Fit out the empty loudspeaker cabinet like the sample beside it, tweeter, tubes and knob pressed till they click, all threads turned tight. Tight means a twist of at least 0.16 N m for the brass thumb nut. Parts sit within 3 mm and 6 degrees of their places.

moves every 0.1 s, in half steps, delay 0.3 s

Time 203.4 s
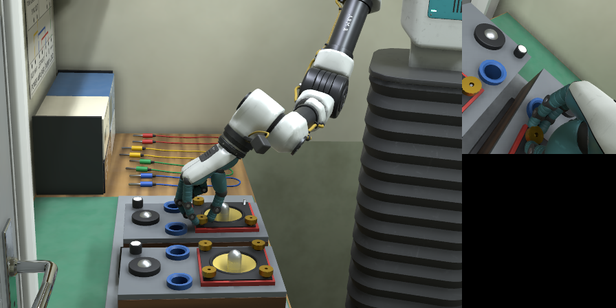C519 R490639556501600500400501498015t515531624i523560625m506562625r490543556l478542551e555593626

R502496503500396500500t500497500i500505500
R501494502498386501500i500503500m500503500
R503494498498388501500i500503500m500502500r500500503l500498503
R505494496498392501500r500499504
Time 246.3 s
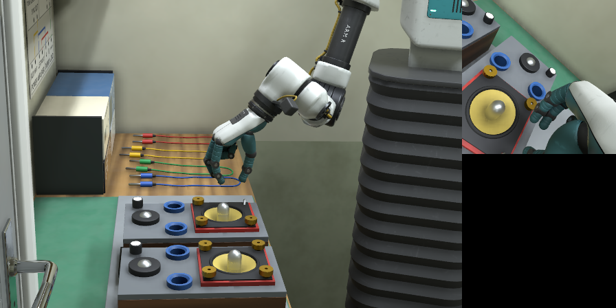C519 R506632589500600500402500478029t514524625i523569625m506568625r490540566l479539559e559611668

R513590520502480499500
R507576509500486500500
R504554502500492500500
R502528499
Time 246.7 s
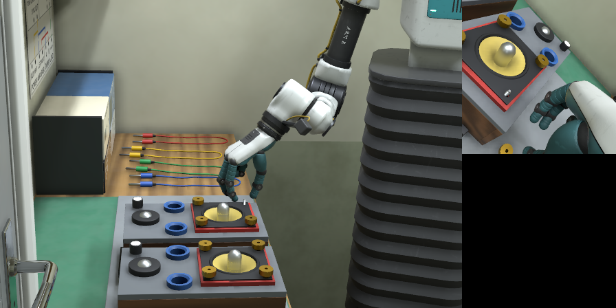C519 R511647599500600500406500465029t515524625i523569625m506568625r490540566l479539560e562612682

R502508499
hold
hold
R503512498
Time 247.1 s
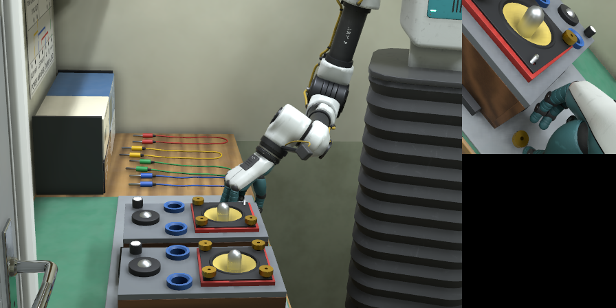C519 R511660600500600500409500458029t515524625i523569625m506568625r490540566l479539560e564612685

R502524496
R502528496
R503524498498500501500
R502518499
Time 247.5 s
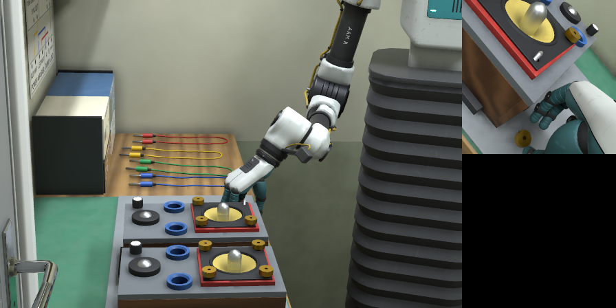C519 R512663600500600500409500458029t515524625i523569625m506568625r490540566l479539560e565612685

R503512500
hold
hold
R500498500
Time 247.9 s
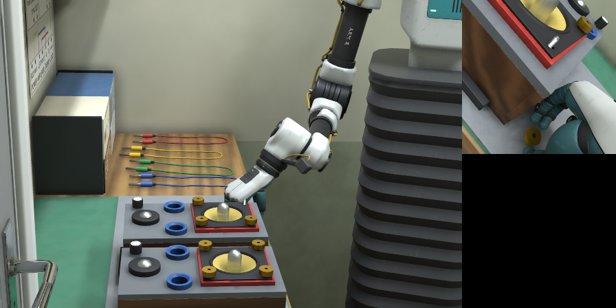C519 R512667600500600500409500458029t515524625i523569625m506568625r490540566l479539560e566612684

Rt500507500i500489500m500490501
hold
Ri500494500m500495500
Rt501502499i500498499m500499499
R502498499t501509497i499496498m500497498r500500499l500500499
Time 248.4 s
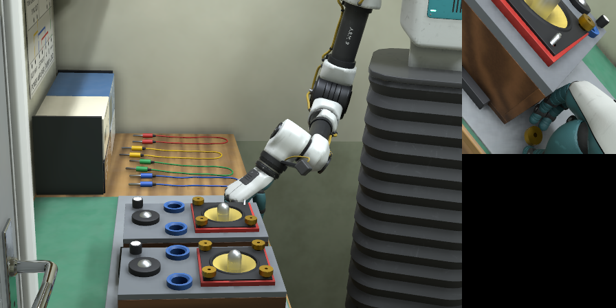C519 R512667600500600500409500458022t515527625i524564626m506564626r490540566l479539560e566612684

Rt502514496i499492498m500493498r500500497l501500497
Rt502518494i498490497m500491496
Rt502517495m499492497r500500497l501501497
Rt502517495r500500497l501501497
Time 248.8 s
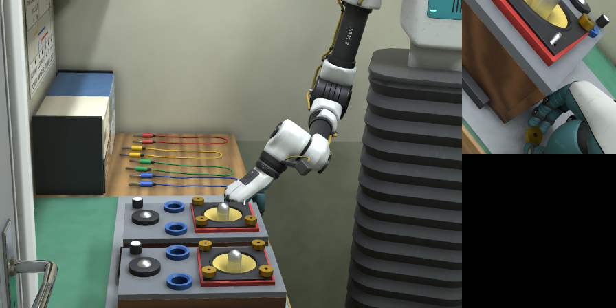C519 R512667600500600500409500458015t515530624i524561625m506560625r490540565l479539559e566612684

hold
Ri499490497r500500497l500500498
Rr500500497l500500498
hold
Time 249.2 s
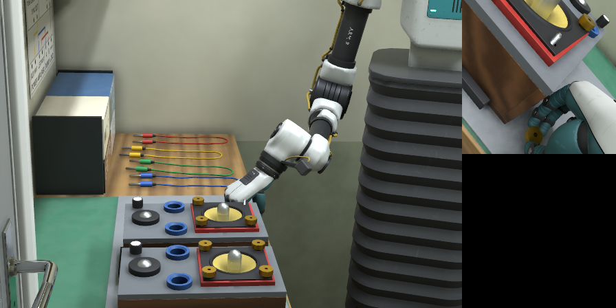C519 R512667600500600500409500458014t515531624i523561626m505559625r490540562l479540555e566612684

R502484499t501517495r500501497l500501498
R502462499
R502434499
R503410500
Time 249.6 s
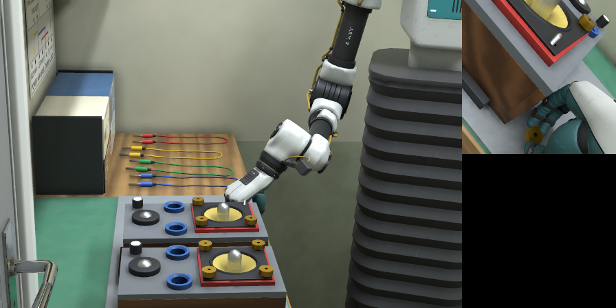C519 R512666600500600500409500458013t515531624i524560626m505559625r490540558l479540553e566612684

R503416500502492499500r499501499l500501499
R502444499502478499500
R502470499500468500500
R500480497500464500500r500502499
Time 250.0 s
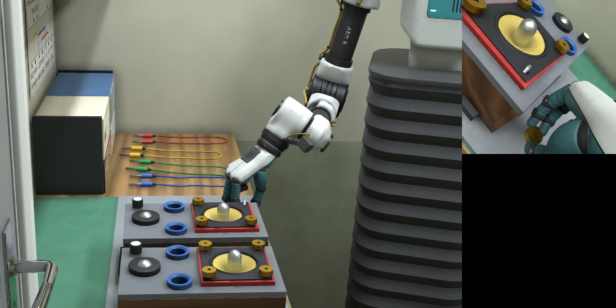C519 R512651600500600500410500456013t515531624i524560626m505559625r490541557l479541552e562611686

R502482499500462500500
R502480496500462500500
R502480496500462500500
R502480496500462500500
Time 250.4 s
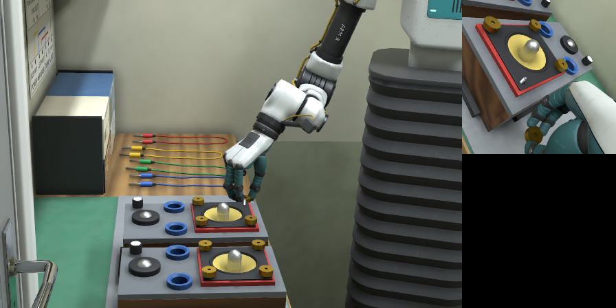C519 R512646600500600500424500435013t515531624i524560626m505559625r490543556l478542551e554608692

R500482497500462500500
R502482496499464498500
R502482496500464500500
R502482493500462500500i497490496
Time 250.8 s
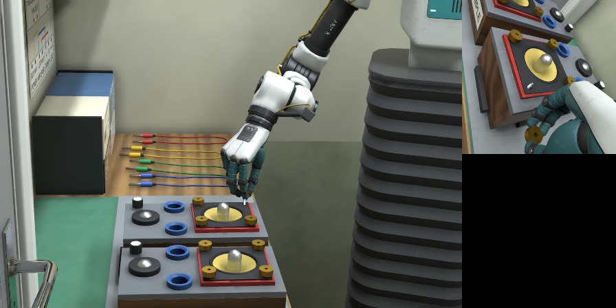C519 R512642599499600500445500416013t514531624i524560626m505559625r490543556l478542551e542601698

R501482492500462500500
R501482492500462500500
R501482492500464500500
R501484489500462500500
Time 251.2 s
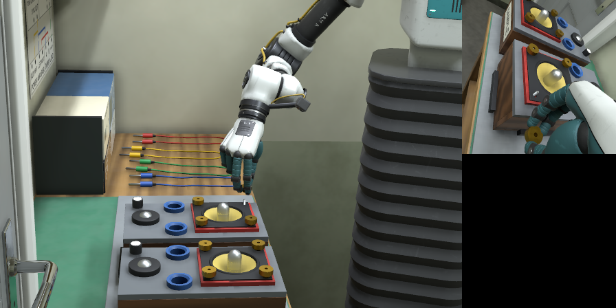C519 R512639598500600500471500404013t514531624i523560625m505559625r490543556l478542551e530592701

R501484489500462500500
R500484487499464498500
R500486487499462498500
R502486486500462500500
